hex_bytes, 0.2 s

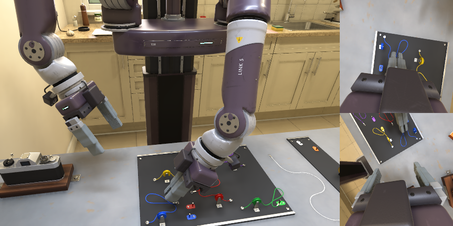R -146 313 415, 47 88 -10, -19 -1 -98, 94. L 9 418 335, -52 85 -6, -12 0 99, 6. Base. Camera 454, 0 52 86, 100 -1 0

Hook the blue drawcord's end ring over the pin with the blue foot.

8008008008008008000007C27FD86783B8007B1EAD800800800
